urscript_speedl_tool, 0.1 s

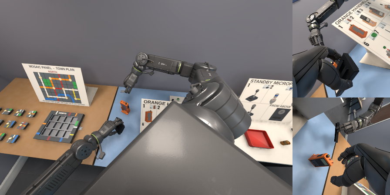R -101 525 405, -31 94 16, -44 0 -90, 41, tips 13 13 105, 20 66 105, 5 66 106, -8 34 55, -18 33 50. L -159 599 182, 32 88 35, -49 47 -73, 51, tips 13 -9 105, 20 -72 105, 5 -72 105, -8 -34 48, -18 -34 44. Base. Head -45 57. Camera 738, 0 84 54, 100 0 0

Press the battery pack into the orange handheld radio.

speedl(in_tool([0.000, 0.000, 0.000, 0.00, 0.00, 0.00]), a=5) # right
rq_move(125) # right
set_thumb([0.000, 0.000, 0.000]) # right
set_index([0.000, 0.000, 0.000]) # right
set_middle([0.000, 0.000, 0.000]) # right
set_ring([0.000, 0.000, 0.000]) # right
set_little([0.000, 0.000, 0.000]) # right
speedl(in_tool([-0.027, -0.066, -0.025, 0.35, 0.58, -0.91]), a=5) # left
rq_move(142) # left
set_thumb([0.000, 0.000, 0.000]) # left
set_index([0.000, 0.000, 0.000]) # left
set_middle([0.000, 0.000, 0.000]) # left
set_ring([0.000, 0.000, 0.000]) # left
set_little([0.000, 0.000, 0.000]) # left
set_base([0.000, 0.000, 0.00])
set_head([0.00, 0.00])
